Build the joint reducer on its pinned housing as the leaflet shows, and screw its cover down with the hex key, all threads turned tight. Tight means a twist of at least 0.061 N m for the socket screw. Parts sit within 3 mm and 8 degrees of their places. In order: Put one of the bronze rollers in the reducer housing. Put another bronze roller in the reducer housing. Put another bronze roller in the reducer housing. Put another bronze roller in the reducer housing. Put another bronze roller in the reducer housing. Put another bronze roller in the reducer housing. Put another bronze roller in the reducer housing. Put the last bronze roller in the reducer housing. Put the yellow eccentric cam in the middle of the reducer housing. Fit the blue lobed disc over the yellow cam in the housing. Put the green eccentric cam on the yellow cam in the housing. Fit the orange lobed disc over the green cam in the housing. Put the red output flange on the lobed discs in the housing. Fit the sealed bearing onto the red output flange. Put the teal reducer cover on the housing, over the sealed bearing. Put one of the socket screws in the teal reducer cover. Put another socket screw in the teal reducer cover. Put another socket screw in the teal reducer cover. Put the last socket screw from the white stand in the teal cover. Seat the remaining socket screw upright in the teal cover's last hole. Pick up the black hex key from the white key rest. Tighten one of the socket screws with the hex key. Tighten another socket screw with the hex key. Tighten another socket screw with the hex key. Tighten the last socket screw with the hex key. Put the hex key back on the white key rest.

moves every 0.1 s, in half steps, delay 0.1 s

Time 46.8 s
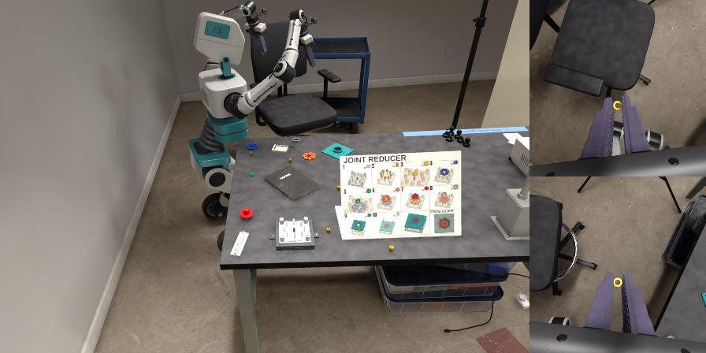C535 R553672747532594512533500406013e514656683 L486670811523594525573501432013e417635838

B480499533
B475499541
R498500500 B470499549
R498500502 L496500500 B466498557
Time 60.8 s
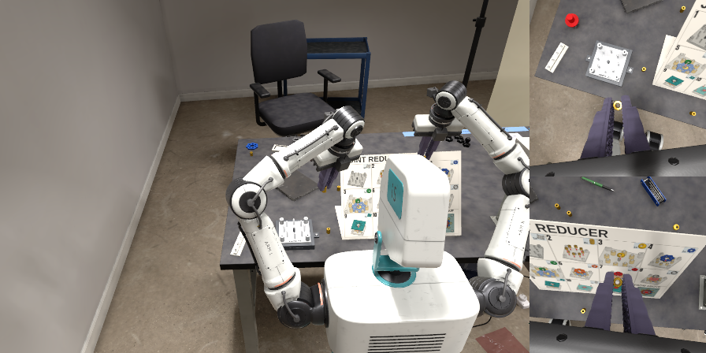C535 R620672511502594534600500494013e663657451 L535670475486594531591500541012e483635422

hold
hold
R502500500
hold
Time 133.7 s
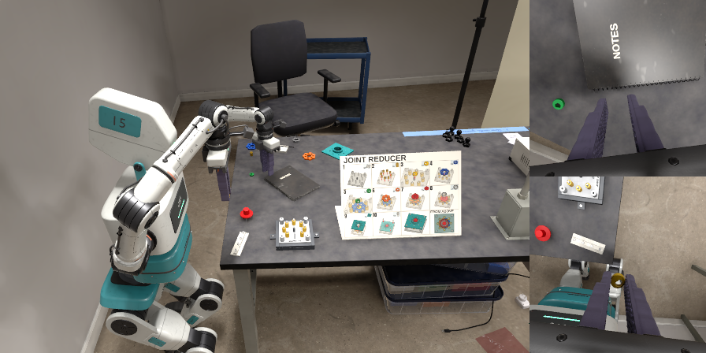C535 R463672470500600500497500400020e419638418 L488731591501600499567499426030e427683631

L462500617502468502500
L464500617502466500500
L464500617502466500500
L464500617502468502500
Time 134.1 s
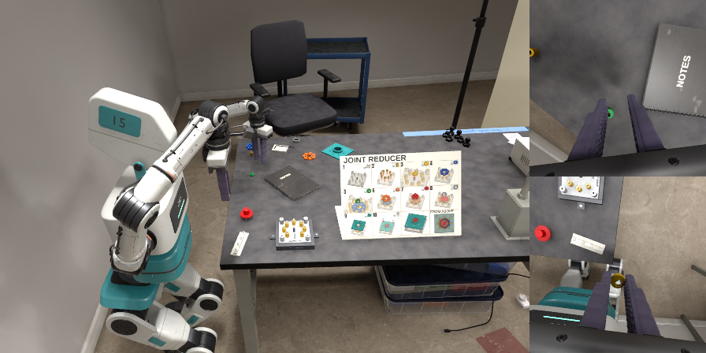C535 R463672470500600500497500400020e419638418 L480731617501600499584499445030e413692639

L464500615502468502500
L465502607502470500500
Re498500500 L471504596502474500500e466510506
L477512578502480502500e474504504
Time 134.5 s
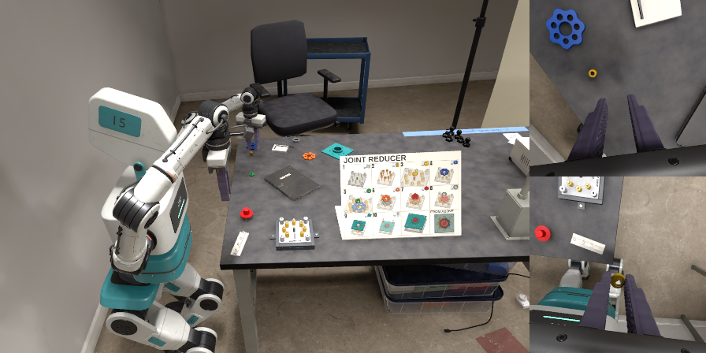C535 R463672470500600500497500400020e419638418 L472732640500600499594499465030e404697641

L482522559502484500500
L490528535502490500500
L497524512
L500514502
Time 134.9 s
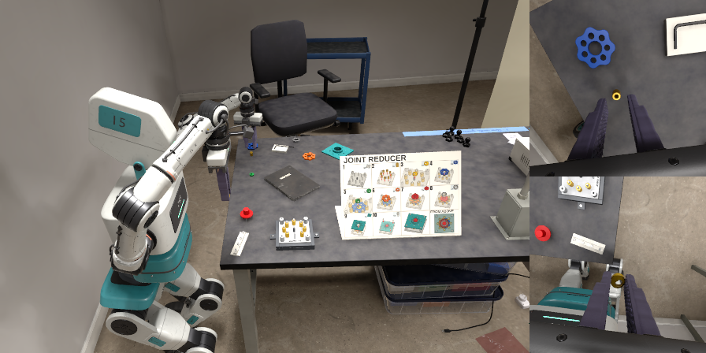C535 R463672470500600500497500400020e419637418 L469737649500600499596499473030e401700642

hold
hold
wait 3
L502500500
hold
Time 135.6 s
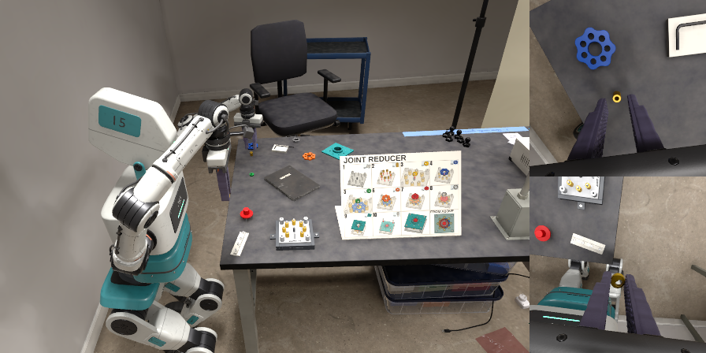C535 R463672470500600500497500400020e419637418 L470738649500600500596500473030e401700642

hold
L500508500
L498516500
L498526502
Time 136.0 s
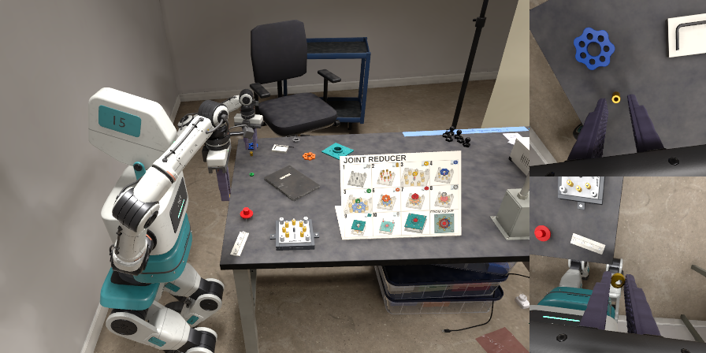C535 R463672470500600500497500400020e419637418 L469739649500600500596500473030e400701642

L498532502
L498528500
L500518500
hold
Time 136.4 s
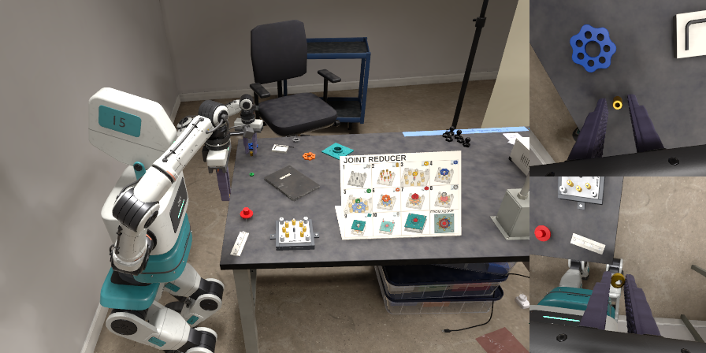C535 R463672470500600500497500400020e419637418 L469745649500600500596500473030e399703642

hold
L500500500500500500470
hold
hold
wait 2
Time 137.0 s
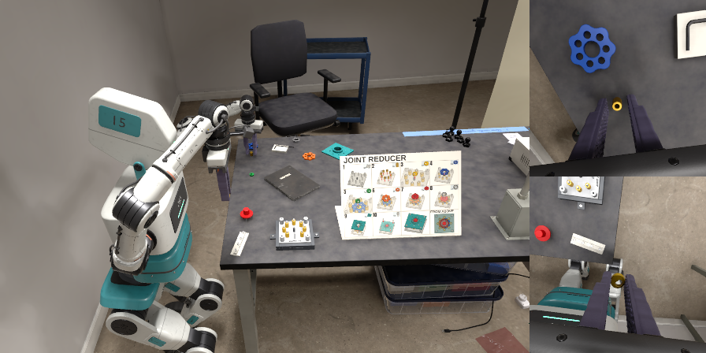C535 R463672470500600500497500400020e419637418 L469745649500600500596500473013e399703642

hold
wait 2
L500488500
L500472500
L500450500
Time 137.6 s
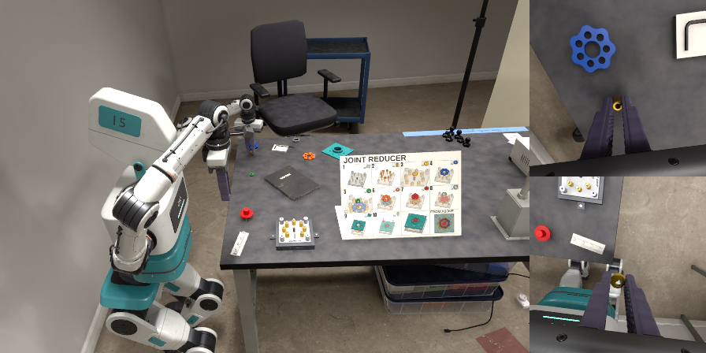C535 R463672470500600500497500400020e419637418 L469742649500600500596500473013e399702642

L502434496
L505434480500504502500e518460493
L511446457500510502500e516454493
L521468428500516500500
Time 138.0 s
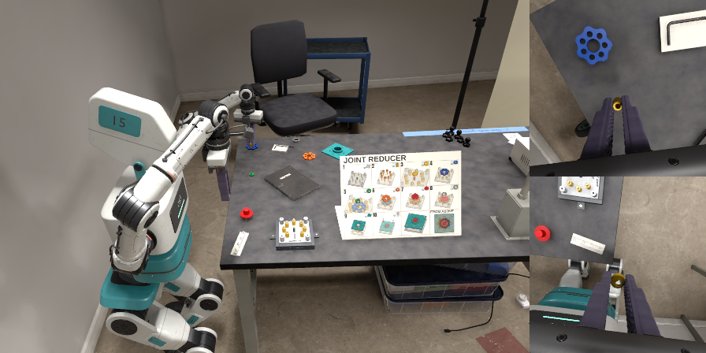C535 R463672470500600500497500400020e419637418 L471729644500600500595500469013e403694641

L527490402500522500500
L532500386500524500500
L534502379498526500500
L534504377496528500500
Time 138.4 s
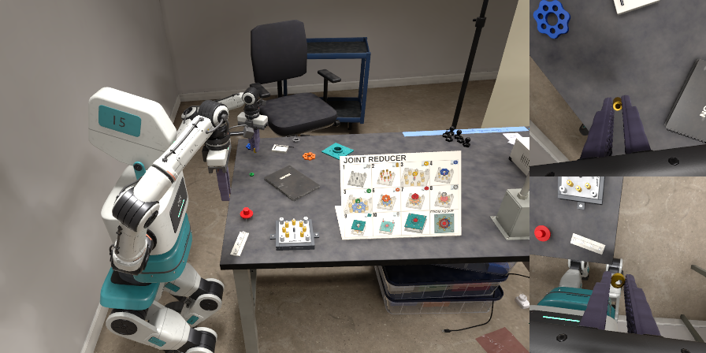C535 R463672470500600500497500400020e419637418 L477727620499600502588501453013e410686638

L536504377496528498500
L536504377498526498500e552452464
L536502377498526498500e557450456
L536500377498526500500e563456450
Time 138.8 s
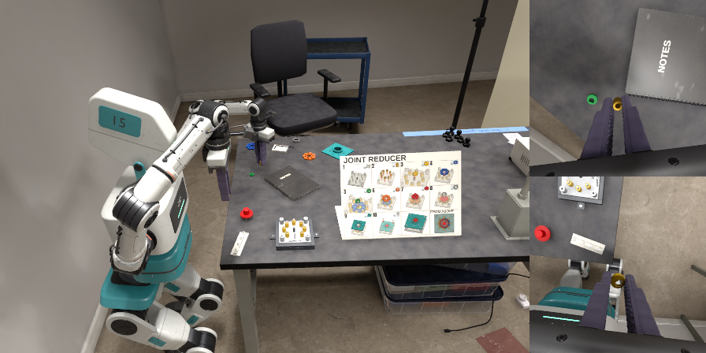C535 R463672470500600500497500400020e419638419 L485728593500600501577501436013e422675630

L536502377496526500500e566460443
L536502377496528498500e566464437
L536500377498528498500e565470429
L536500377498526498500e567476421
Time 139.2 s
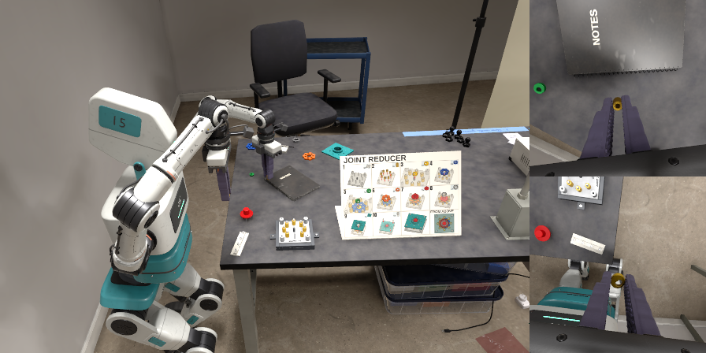C535 R463672470500600500497500400020e419638419 L493728567499600501562501421013e437667616

L535500375498526498500e564482415
L536500377498528498500e560488410
L536500377498528498500e556494404
L536500377498526498500e551500398
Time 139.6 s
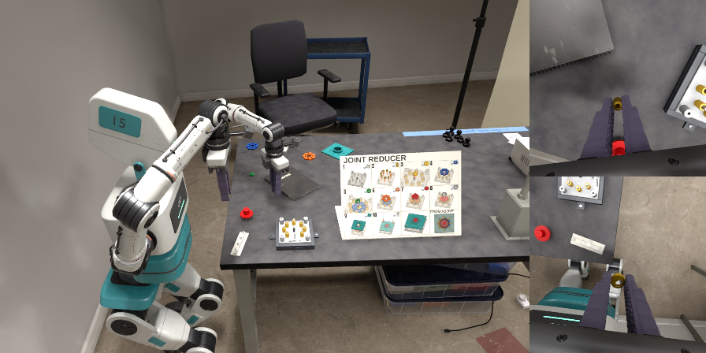C535 R463672470500600500497500400020e419638419 L501728540500600501544501410013e451664595

L536500377498526498500e547506393
L536502377498528498500e538512387
L536502379498528498500e532520380
L534500385498526498500e522526378
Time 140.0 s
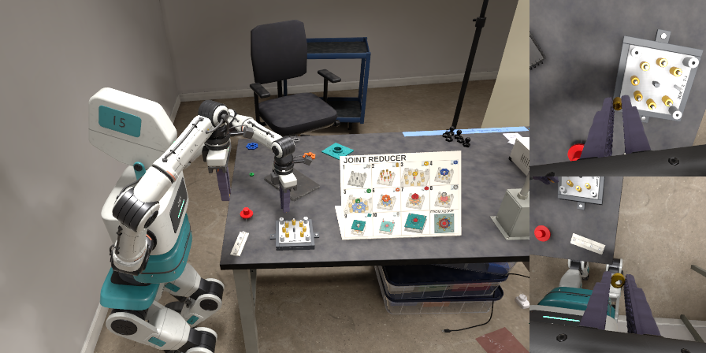C535 R463672470500600500497500400020e419638419 L508728513499600501525501403013e460666569

L531500396498522498500e512530379
L525502424500516498500
L515504453500510498500
L509502479
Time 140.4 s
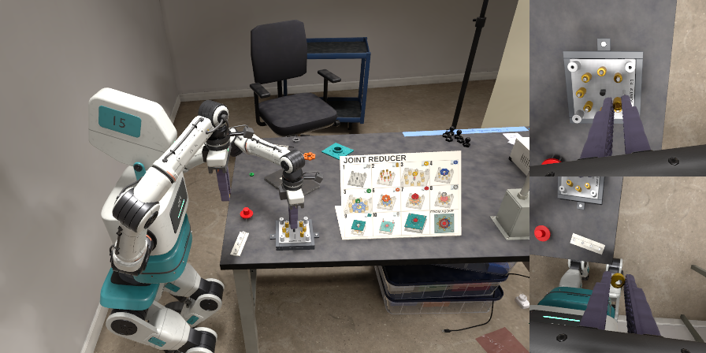C535 R463672470500600500497500400020e419638419 L513729496499600501512501401013e461673548

L504500494
hold
hold
L500502500
L500504500
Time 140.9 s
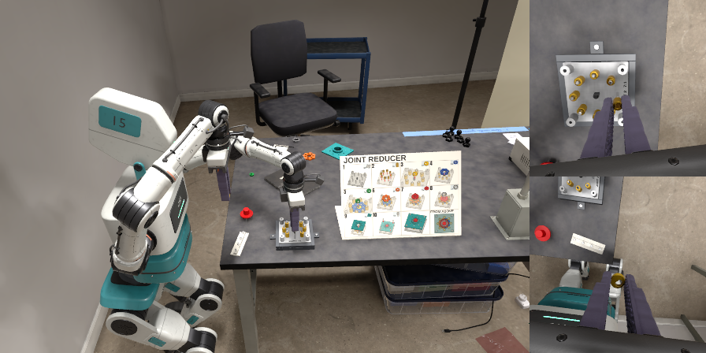C535 R463672470500600500497500400020e419638418 L514729495500600500512500401013e461673547

L500510500
L500516500
L500522502
L500528502
